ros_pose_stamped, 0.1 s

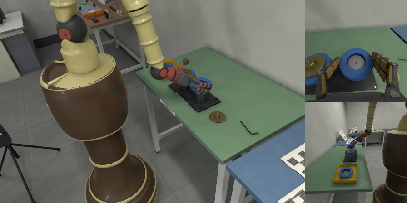R 589 -104 114, 80 20 -56, 24 -97 0, 107. Base. Camera 220 -1014 782, 9 78 -62, 97 -20 -11
pose: {position: {x: 0.5887, y: -0.1036, z: 0.1135}, orientation: {x: -0.877, y: -0.108, z: -0.465, w: 0.055}}
gripper: {position: 0.1074}
base: {forward: 0.0000, left: 0.0000, turn_left: 0.000}

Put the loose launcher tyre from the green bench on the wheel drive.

pose: {position: {x: 0.5881, y: -0.1038, z: 0.1078}, orientation: {x: -0.877, y: -0.108, z: -0.465, w: 0.055}}
gripper: {position: 0.0998}
